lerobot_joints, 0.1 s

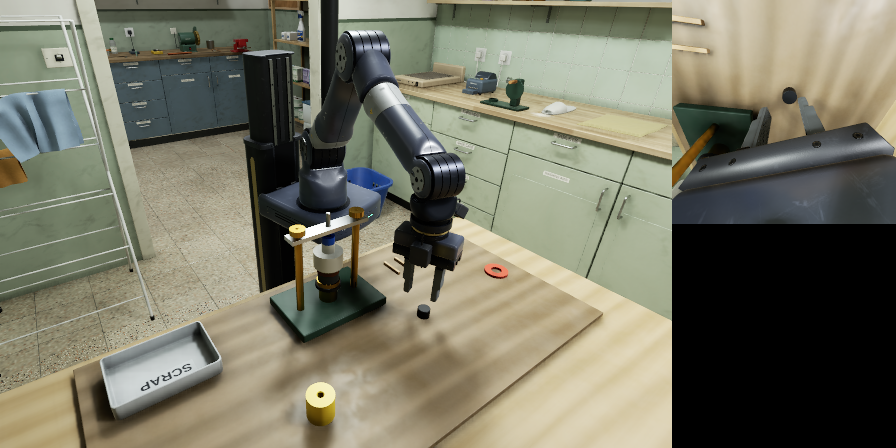R joints 26 48 62 0 70 52, 558 -249 891, 0 0 -100, 98 20 0, 42. Torso joints 436. Base. Camera 849 -804 1360, -59 65 -48, 73 68 1
{"j1.pos": 26.5, "j2.pos": 47.7, "j3.pos": 62.2, "j4.pos": -0.2, "j5.pos": 69.8, "j6.pos": 52.3, "grip.pos": 38, "t1.pos": 435.6, "forward.pos": 0.0, "left.pos": 0.0, "turn_left.pos": 0.0}

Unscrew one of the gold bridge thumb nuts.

{"j1.pos": 27.5, "j2.pos": 43.7, "j3.pos": 62.0, "j4.pos": -0.2, "j5.pos": 74.2, "j6.pos": 59.8, "grip.pos": 38, "t1.pos": 435.6, "forward.pos": 0.0, "left.pos": 0.0, "turn_left.pos": 0.0}
